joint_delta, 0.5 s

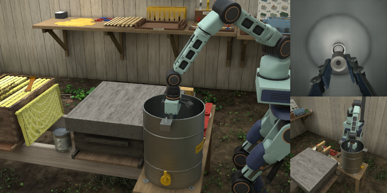R joints -42 53 -14 97 21 32 15, 467 265 216, -1 0 -100, 0 100 0, 34. Torso joints 373. Base. Camera 232 1605 1000, 24 -88 -40, -97 -25 -2

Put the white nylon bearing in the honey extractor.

R504509505500503488497466 B500500500
